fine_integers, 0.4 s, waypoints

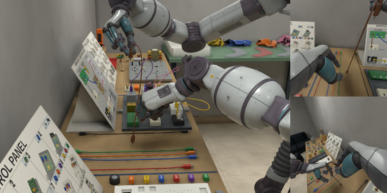R 662 2 344, -43 48 -77, 74 67 0, 0, tips 21 45 153, 24 72 155, 9 55 79. L 598 106 136, 18 -50 -85, -94 -34 -1, 11, tips 21 -36 153, 23 -81 155, 9 -54 93. Base. Camera 658 1147 582, -4 -94 -34, -100 5 0
66197,238,34350,-10012,-22683,-3673,0,2133,4481,15313,2403,7188,15542,915,5496,7898,59803,10564,13585,22491,-15843,6505,1126,2125,-3571,15307,2334,-8075,15463,885,-5400,9284,0,0,0

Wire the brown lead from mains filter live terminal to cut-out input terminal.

64900,130,34576,-10184,-21736,-4141,0,2338,4991,15209,2519,6706,15448,914,5579,7928,59905,10126,12145,22492,-15835,6498,1074,2135,-3540,15308,2270,-8132,15450,881,-5342,9239,19,15,2
